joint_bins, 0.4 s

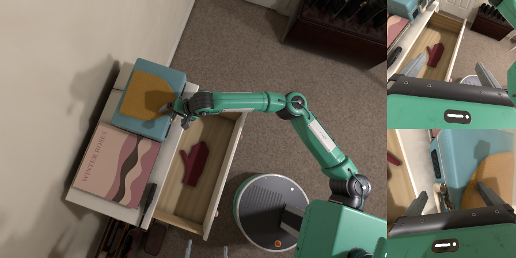R joints 98 37 -84 60 -89 64 -72, 859 -294 1096, 56 26 -79, 81 1 58, 110. L joints 82 41 -39 100 -68 84 -14, 565 128 1257, 11 -81 -58, -98 -17 5, 110. Torso joints 579. Camera 701 -104 2081, 5 -16 -99, -94 -33 1

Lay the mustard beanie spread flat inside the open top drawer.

123 157 126 183 105 103 157 254 128 128 128 128 128 128 128 255 128
